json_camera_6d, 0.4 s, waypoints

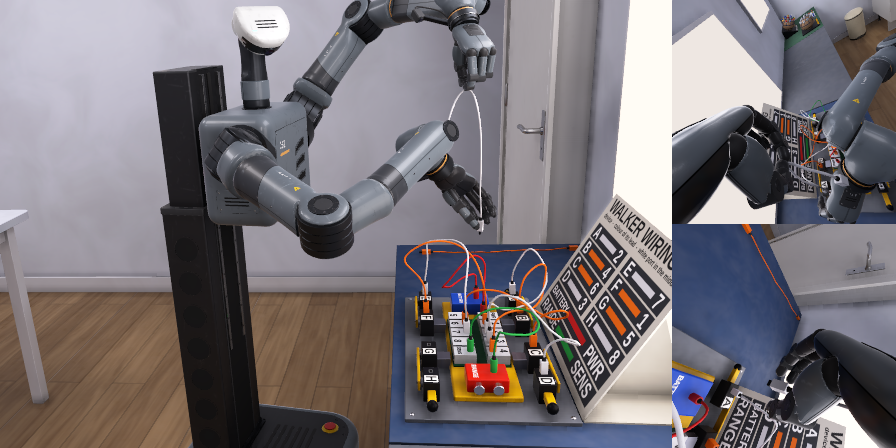R 308 -5 1371, 53 83 -17, 48 -12 87, 31, tips 17 23 124, 26 70 125, 6 71 125, -15 70 121. L 274 -274 1295, 4 95 31, -29 -28 92, 0, tips 17 -39 107, 24 -50 109, 6 -45 63, -14 -43 56. Base. Camera 623, -5 -95 -30
{"right": {"position": [0.308, -0.005, 1.371], "rotation": [-0.704, 0.541, 0.461, 0.478, -0.120, 0.870], "gripper": 0.031, "thumb": [0.017, 0.023, 0.124], "index": [0.026, 0.070, 0.125], "middle": [0.006, 0.071, 0.125], "ring": [-0.015, 0.070, 0.121]}, "left": {"position": [0.274, -0.274, 1.295], "rotation": [-0.957, 0.127, -0.260, -0.286, -0.281, 0.916], "gripper": 0.000, "thumb": [0.017, -0.039, 0.107], "index": [0.024, -0.050, 0.109], "middle": [0.006, -0.045, 0.063], "ring": [-0.014, -0.043, 0.056]}, "base": [0.000, 0.000, 0.000]}

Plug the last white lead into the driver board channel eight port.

{"right": {"position": [0.310, -0.004, 1.371], "rotation": [-0.701, 0.543, 0.462, 0.486, -0.111, 0.867], "gripper": 0.024, "thumb": [0.017, 0.027, 0.124], "index": [0.025, 0.065, 0.125], "middle": [0.006, 0.066, 0.125], "ring": [-0.015, 0.066, 0.121]}, "left": {"position": [0.274, -0.274, 1.295], "rotation": [-0.957, 0.127, -0.260, -0.286, -0.281, 0.916], "gripper": 0.000, "thumb": [0.019, -0.049, 0.101], "index": [0.023, -0.040, 0.102], "middle": [0.006, -0.045, 0.064], "ring": [-0.013, -0.043, 0.056]}, "base": [0.000, 0.000, 0.000]}
